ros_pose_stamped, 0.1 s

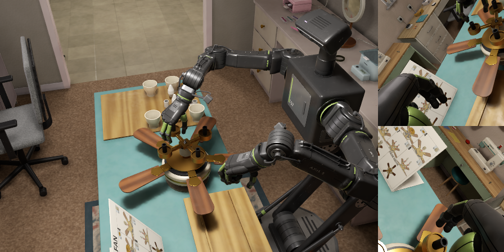R 563 -13 282, 0 0 -100, 88 47 0, 55, tips 15 12 125, 24 83 125, 6 83 125, -10 40 66, -21 39 60. L 434 346 368, 0 -1 -100, -82 57 0, 49, tips 15 -15 124, 24 -78 125, 6 -79 126, -9 -40 66, -22 -39 60. Base. Camera 709 1088 1220, -14 -77 -63, -98 21 -4
right_pose: {position: {x: 0.5626, y: -0.0129, z: 0.2824}, orientation: {x: 0.513, y: 0.859, z: 0.002, w: 0.001}}
right_gripper: {position: 0.0555}
right_thumb: {thumb_x: 0.0151, thumb_y: 0.0124, thumb_z: 0.1247}
right_index: {index_x: 0.0237, index_y: 0.0827, index_z: 0.1254}
right_middle: {middle_x: 0.0058, middle_y: 0.0831, middle_z: 0.1253}
right_ring: {ring_x: -0.0097, ring_y: 0.0404, ring_z: 0.0656}
right_little: {little_x: -0.0212, little_y: 0.0389, little_z: 0.0595}
left_pose: {position: {x: 0.4337, y: 0.3458, z: 0.3676}, orientation: {x: 0.464, y: -0.886, z: 0.003, w: 0.001}}
left_gripper: {position: 0.0485}
left_thumb: {thumb_x: 0.0149, thumb_y: -0.0151, thumb_z: 0.1238}
left_index: {index_x: 0.0241, index_y: -0.0784, index_z: 0.1255}
left_middle: {middle_x: 0.0061, middle_y: -0.0787, middle_z: 0.1256}
left_ring: {ring_x: -0.0095, ring_y: -0.0397, ring_z: 0.0661}
left_little: {little_x: -0.0217, little_y: -0.0386, little_z: 0.0595}
base: {forward: 0.0000, left: 0.0000, turn_left: 0.000}

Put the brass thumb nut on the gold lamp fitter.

right_pose: {position: {x: 0.5549, y: -0.0496, z: 0.2925}, orientation: {x: 0.547, y: 0.837, z: 0.001, w: 0.002}}
right_gripper: {position: 0.0489}
right_thumb: {thumb_x: 0.0151, thumb_y: 0.0154, thumb_z: 0.1246}
right_index: {index_x: 0.0237, index_y: 0.0779, index_z: 0.1254}
right_middle: {middle_x: 0.0058, middle_y: 0.0783, middle_z: 0.1253}
right_ring: {ring_x: -0.0097, ring_y: 0.0403, ring_z: 0.0656}
right_little: {little_x: -0.0210, little_y: 0.0389, little_z: 0.0591}
left_pose: {position: {x: 0.4330, y: 0.3460, z: 0.3679}, orientation: {x: 0.464, y: -0.886, z: 0.003, w: 0.001}}
left_gripper: {position: 0.0486}
left_thumb: {thumb_x: 0.0147, thumb_y: -0.0143, thumb_z: 0.1239}
left_index: {index_x: 0.0242, index_y: -0.0782, index_z: 0.1255}
left_middle: {middle_x: 0.0061, middle_y: -0.0793, middle_z: 0.1256}
left_little: {little_x: -0.0214, little_y: -0.0389, little_z: 0.0588}
base: {forward: 0.0000, left: -0.0001, turn_left: 0.000}
